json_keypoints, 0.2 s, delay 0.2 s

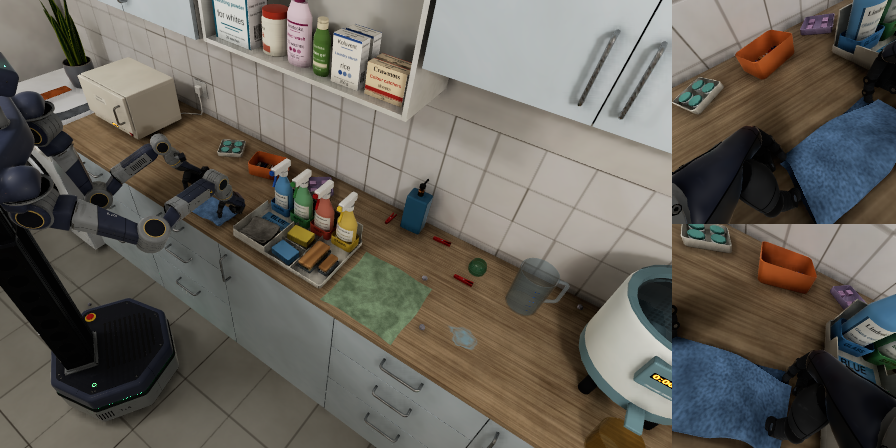R 611 -33 26, -30 8 -95, 90 34 -26, 36, tips 15 11 124, 15 82 126, 7 44 75, -10 40 66, -21 39 59. L 518 146 24, -12 -38 -92, -90 -34 26, 27, tips 15 -17 124, 15 -76 125, 7 -43 74, -10 -40 66, -21 -39 60. Base. Camera 422 -1304 1197, 34 63 -70, 91 -41 7
{"right": {"points": [647.1, -42.3, 139.6, 585.2, -42.4, 33.0, 636.2, -23.3, 18.3], "thumb": [15.4, 11.3, 124.4], "index": [14.8, 81.5, 126.1], "middle": [6.6, 43.9, 74.7], "ring": [-9.8, 40.3, 65.6], "little": [-21.3, 38.9, 59.3]}, "left": {"points": [532.3, 191.4, 134.1, 496.3, 138.3, 30.0, 539.1, 154.4, 17.7], "thumb": [14.9, -17.0, 124.4], "index": [15.1, -75.6, 125.4], "middle": [6.6, -43.1, 74.3], "ring": [-9.8, -40.4, 65.8], "little": [-21.5, -39.3, 59.9]}, "base": [0.0, 0.0, 0.000]}

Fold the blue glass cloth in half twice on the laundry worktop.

{"right": {"points": [642.1, -48.9, 154.7, 578.2, -46.5, 49.0, 632.4, -29.9, 33.0], "thumb": [14.6, 10.5, 123.9], "index": [14.0, 85.9, 125.0], "middle": [6.6, 43.9, 74.8], "ring": [-9.8, 40.3, 65.7], "little": [-20.8, 39.1, 59.1]}, "left": {"points": [541.0, 191.5, 151.5, 496.0, 138.9, 49.1, 550.5, 155.7, 33.6], "thumb": [14.9, -11.0, 124.4], "index": [15.1, -86.7, 124.9], "middle": [6.6, -43.2, 74.4], "ring": [-9.8, -40.4, 65.5], "little": [-20.7, -39.7, 59.3]}, "base": [-0.1, 0.1, 0.000]}
